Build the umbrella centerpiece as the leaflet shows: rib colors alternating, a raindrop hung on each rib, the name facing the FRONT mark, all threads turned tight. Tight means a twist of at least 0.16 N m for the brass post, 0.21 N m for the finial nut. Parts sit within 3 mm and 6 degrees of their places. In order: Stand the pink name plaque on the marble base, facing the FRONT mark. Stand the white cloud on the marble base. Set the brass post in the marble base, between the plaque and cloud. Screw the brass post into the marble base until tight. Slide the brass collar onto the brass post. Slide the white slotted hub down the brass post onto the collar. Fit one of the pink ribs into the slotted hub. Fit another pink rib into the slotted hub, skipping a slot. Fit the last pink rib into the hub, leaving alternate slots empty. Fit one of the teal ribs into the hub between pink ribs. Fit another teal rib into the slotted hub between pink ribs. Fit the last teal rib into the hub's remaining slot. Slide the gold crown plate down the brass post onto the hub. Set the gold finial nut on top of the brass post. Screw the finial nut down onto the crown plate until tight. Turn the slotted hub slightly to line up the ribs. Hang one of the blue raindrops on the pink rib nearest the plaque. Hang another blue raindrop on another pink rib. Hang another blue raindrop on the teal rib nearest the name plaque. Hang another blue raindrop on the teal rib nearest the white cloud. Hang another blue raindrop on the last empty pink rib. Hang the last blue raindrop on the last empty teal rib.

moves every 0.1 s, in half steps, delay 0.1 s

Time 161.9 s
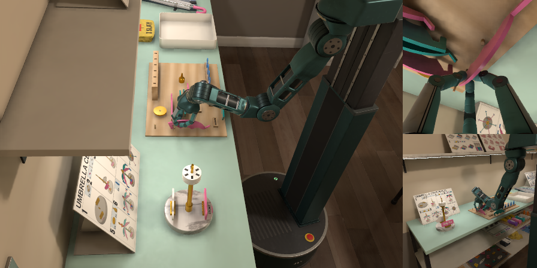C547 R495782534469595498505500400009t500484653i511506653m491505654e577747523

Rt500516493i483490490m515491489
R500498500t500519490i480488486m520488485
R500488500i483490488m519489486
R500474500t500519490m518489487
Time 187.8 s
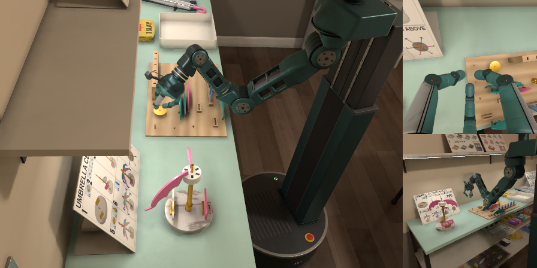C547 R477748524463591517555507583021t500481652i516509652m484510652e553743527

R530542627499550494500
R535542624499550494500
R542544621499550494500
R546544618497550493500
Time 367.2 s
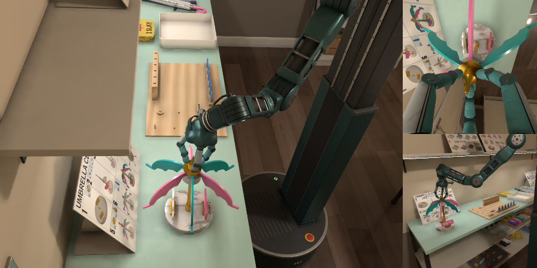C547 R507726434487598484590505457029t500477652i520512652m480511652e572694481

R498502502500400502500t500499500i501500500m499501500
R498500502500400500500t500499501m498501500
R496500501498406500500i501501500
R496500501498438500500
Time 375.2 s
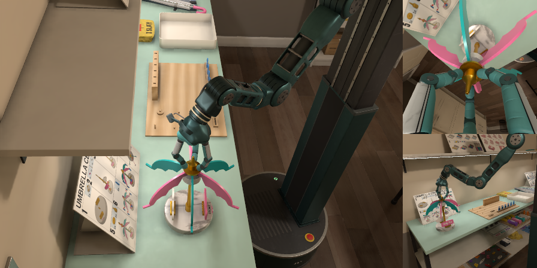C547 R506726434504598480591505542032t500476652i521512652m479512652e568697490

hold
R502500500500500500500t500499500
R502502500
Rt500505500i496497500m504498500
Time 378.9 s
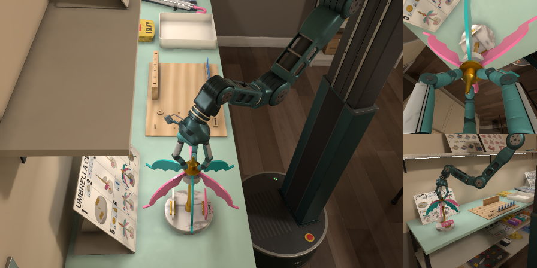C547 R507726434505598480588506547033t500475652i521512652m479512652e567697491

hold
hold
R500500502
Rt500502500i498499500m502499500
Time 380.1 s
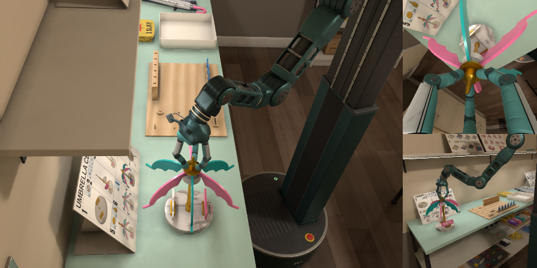C547 R507726434501598479596505528026t500478653i520511653m483510653e569698490

R502498498500602500500t500512494m514492492
R500498498500602500500
R502498498502602500500t500511495
R503496496502600500500
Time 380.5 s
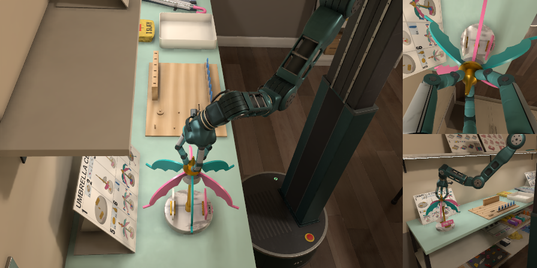C547 R507726434487598483591505458022t500480652i517510652m484509652e572694482

R501498496502600500500
R500496498500594500500
R502496500500562500500
hold
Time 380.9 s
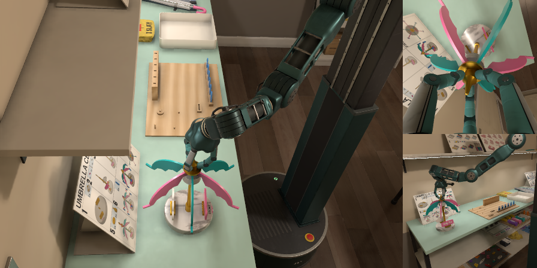C547 R507726434480598496543505410022t500480652i517510652m484509652e567680471

R502496500500504500500
hold
hold
Rt500508497i490494496m510493495
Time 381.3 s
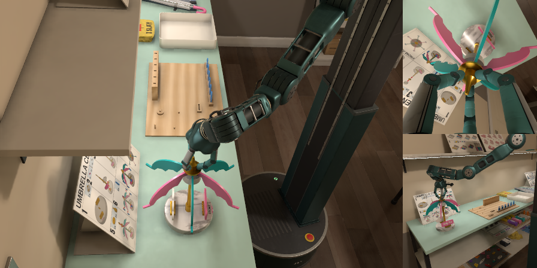C547 R507726434479598498532505406022t500480652i517510652m484509652e566677469

R500496500500492500500t500503499i497498499m503498499
R500498502500460500500t500499500i501500500m499500500
R499498504500424502500m499501500
R501498504500404502500t500498499i501501499m498501499
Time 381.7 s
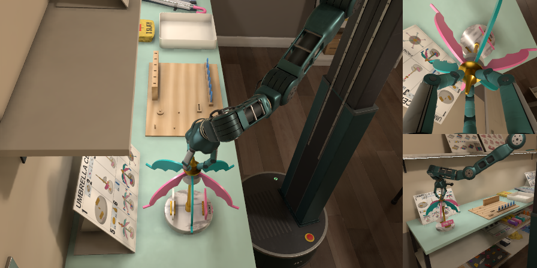C547 R507726434480598496542505410024t500479652i518511652m483510652e567680471

R499500504500400500500t500498499i502501499m498501499
R497500504500400500500
R497502504500400500500t500499500
R497502504500398500500i501500501m498501501
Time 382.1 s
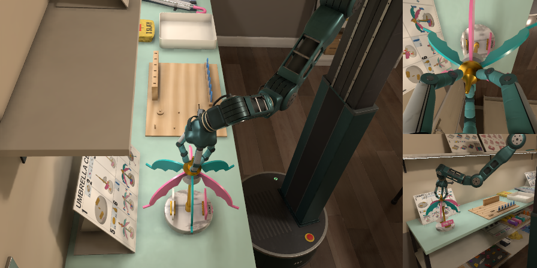C547 R507726434487598484590505457029t500477651i520512651m481511652e572694481

R495500503498398500500t500499501m497501501
R496500501498400500500i501501501
R496500501498408502500
R498500502498438502500t500499500
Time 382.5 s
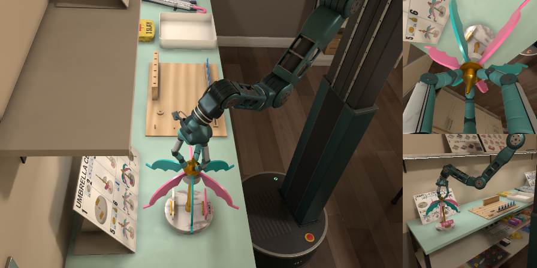C547 R506726434501598480596505526032t500475652i521512652m479512652e569697489

hold
hold
hold
hold
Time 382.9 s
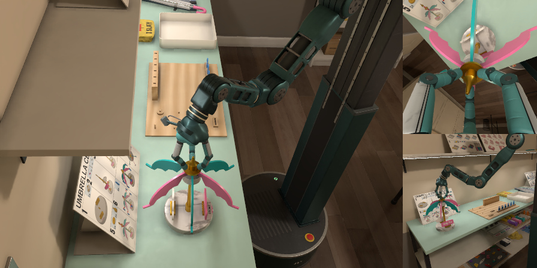C547 R506726434505598480585506552033t500475652i522512652m479512652e567697492

R500500500
hold
R500500498
hold
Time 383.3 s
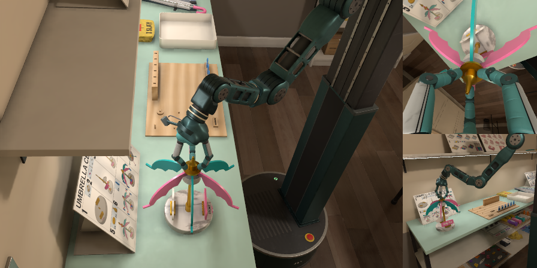C547 R506726434505598479586506551033t500475652i522512652m479512652e567697492

hold
hold
R500500500t500502500i498499500m502499500
Rt500504500i496498500m504498500
Rt500504500
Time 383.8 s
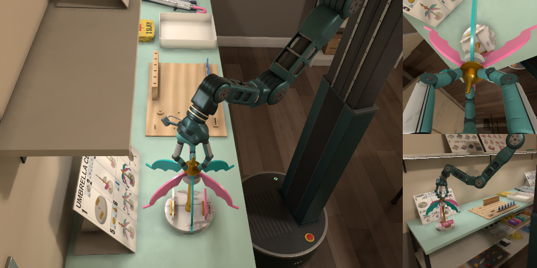C547 R506726434505598480586506551032t500475652i521512652m479512652e567697491

R500500500500508500500t500504500i496498500m504498500
R502500500500540498500t500504500i501500500m504498500
R504500499500574498500t500504500m501500500
R505500497502594500500t500501500i497498499m503498499
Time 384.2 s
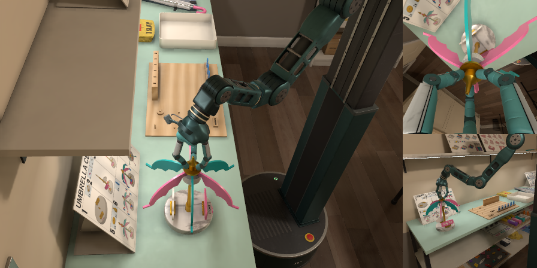C547 R506726434503598479594505535026t500480653i520511653m482510653e568697491

R504500499502600500500t500505497i489494495m508495495
R504500499502602500500t500510495i483490492m514492492
R502500498500602500500t500512494i484491492m515491492
R503498496502602500500m514492493
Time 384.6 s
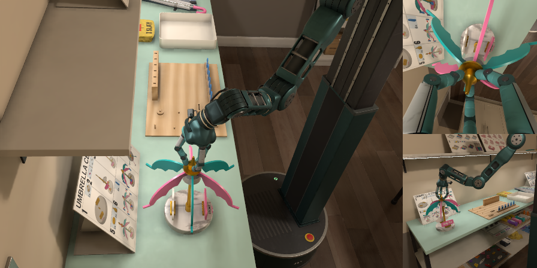C547 R507726434489598482594505467022t500480652i517510652m484509652e572696484

R503498496502602500500i486492493
R503498496502600500500
R503496496500594500500
R502496498500562500500
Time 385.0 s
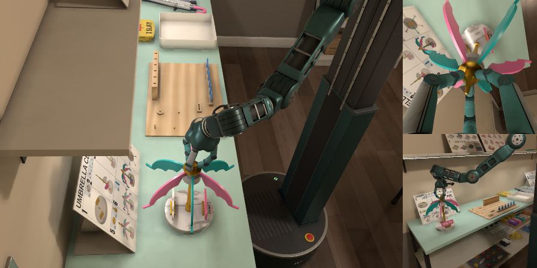C547 R507726434480598495550505413022t500480652i517510652m484509652e569685473

hold
hold
hold
Rt500506498i493496497m507496497
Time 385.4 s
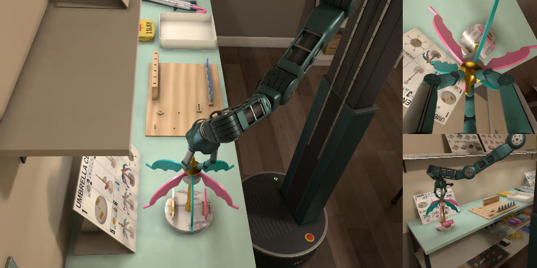C547 R507726434479598498532505406022t500480652i517510652m484509652e566677469

R502498500500492500500t500499500i500500501m501500500
R502498500500460500500i501500500m499500500
R502498502500424500500t500499500i501501500m499501500
R499500504500404502500t500499499i502501499m498501499
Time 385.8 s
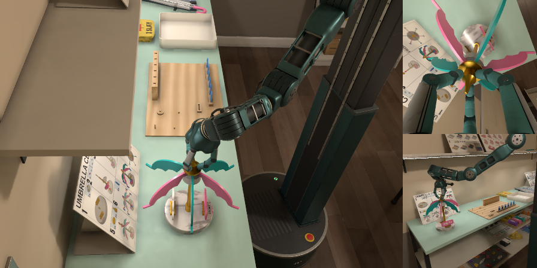C547 R507726433480598495549505413026t500477653i518511653m483510653e567680471

R497500504500400502500t500499499i503502499m498501499
R497500504500400500500t500498499i502501500m498501500
R497500504500400500500
R495502503500400500500t500499500m497501500
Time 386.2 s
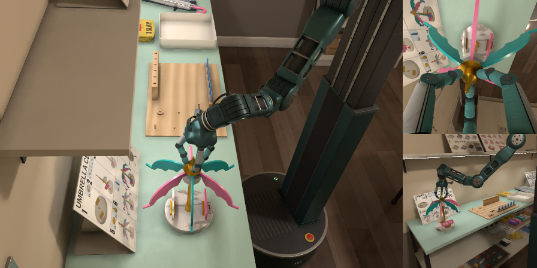C547 R507726434489598483594505465030t500475652i521512652m481511652e572694481

R496502501498398500500i501500500
R496500501498398500500m498501500
R496498501498406502500
R498498502498440502500
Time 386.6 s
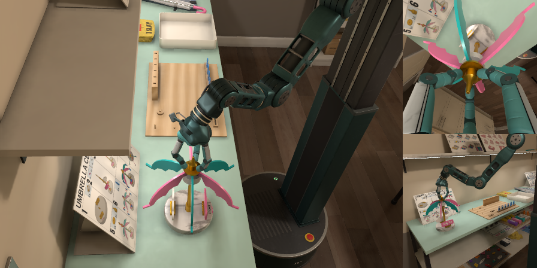C547 R506726434502598480594505535033t500475652i522512652m479512652e569697489

R498500500498474500500
hold
hold
R502500500500502500500t500502500i498499500m502499500
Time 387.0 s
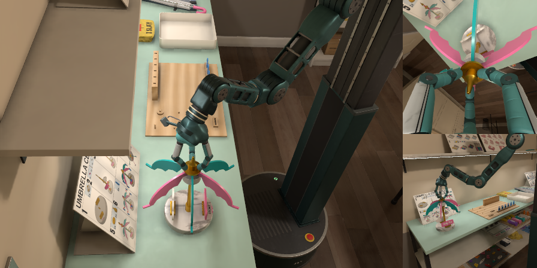C547 R506726434506598480585506552033t500475652i522513652m479512652e566697491

Rt500504500i496498500m503498500
hold
R500500502500508500500t500504500i501500500m504498500
R502500500500540500500t500504501
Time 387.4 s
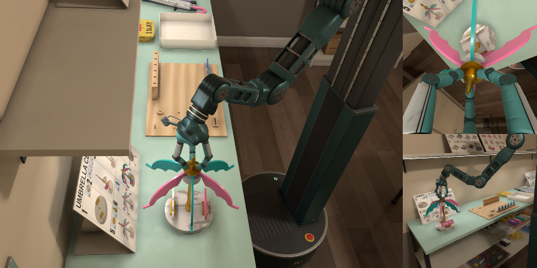C547 R506726434505598479586506551027t500478652i520512653m481511652e566697491

R504502501500576498500m499500500
R504502499502596498500t500501499i497498499m502499499
R504502501502600500500t500505497i491495497m508496497
R504500499502600500500t500510495i486492494m514492494
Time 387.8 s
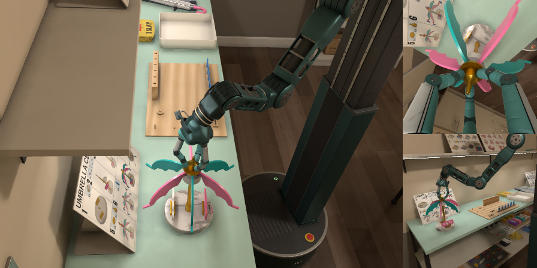C547 R507726434496598479600505501026t500480653i520512652m482510652e570698488

R504498499500600500500t500512494i486492493m514492492
R505498497502602500500i488493494m513492493
R505498497502602500500t500511495
R503498496502600500500m513492493
